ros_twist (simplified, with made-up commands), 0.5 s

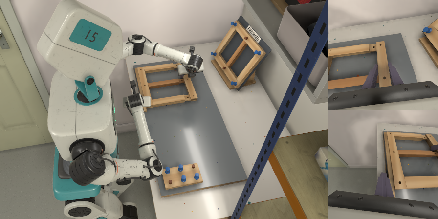R 253 294 22, 8 64 -77, 99 -12 0, 0. L 533 444 37, -2 56 -83, 100 5 1, 36. Base. Camera 213 -773 1230, 10 63 -77, 99 -16 0

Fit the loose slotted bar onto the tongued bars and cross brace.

right_twist: {linear: {x: 0.001, y: 0.000, z: -0.002}, angular: {x: 0.00, y: 0.01, z: 0.00}}
right_gripper: {position: 0.000}
left_twist: {linear: {x: -0.009, y: -0.001, z: 0.000}, angular: {x: 0.00, y: 0.00, z: 0.00}}
left_gripper: {position: 0.026}
cmd_vel: {linear: {x: 0.000, y: 0.000}, angular: {z: 0.000}}
